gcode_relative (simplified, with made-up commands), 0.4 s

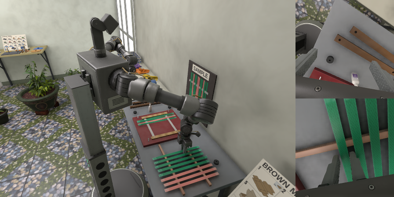R 373 -393 25, 0 0 -100, -30 -95 0, 21. L 386 295 177, 0 0 -100, 100 0 0, 110. Base. Camera -263 -936 908, 48 72 -51, 82 -57 -3

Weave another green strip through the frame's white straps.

T1 G91 G1 X0.3 Y0.4 Z2.8 A0.0 B0.0 C0.0 S17.4
